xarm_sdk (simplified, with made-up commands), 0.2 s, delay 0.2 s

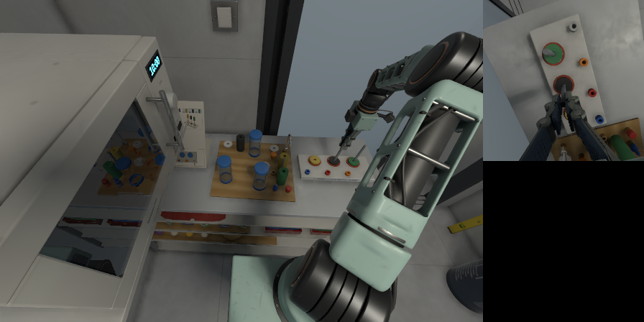R 571 -260 149, 0 1 -100, -100 5 0, 8. Base. Camera -5 139 760, 61 3 -79, 5 -100 0
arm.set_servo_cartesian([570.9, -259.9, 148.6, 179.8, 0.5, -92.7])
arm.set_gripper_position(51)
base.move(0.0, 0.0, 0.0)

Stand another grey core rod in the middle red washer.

arm.set_servo_cartesian([570.9, -259.9, 143.6, 179.9, 0.5, -92.7])
arm.set_gripper_position(3)
base.move(-0.2, 0.1, 0.0)
